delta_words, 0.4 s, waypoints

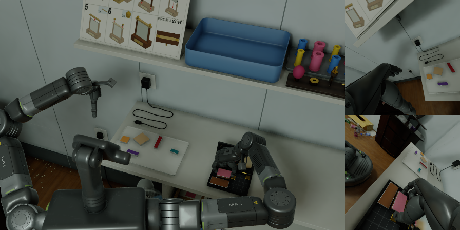R 204 1219 943, 7 100 -1, -94 7 34, 34, tips 15 12 125, 15 79 125, 6 45 63, -10 43 56, -22 42 51. L -297 932 1047, 0 100 0, 4 0 -100, 96, tips 15 12 123, 21 -106 124, 4 -106 125, -13 -107 122, -28 -104 102. Camera 1255, 0 69 73, 100 1 0

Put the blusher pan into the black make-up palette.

R left 1 down 6 near 1 tipaway 0 close 15t501509499i501491499m500500500r500499500l501500500 L right 0 tipaway 0
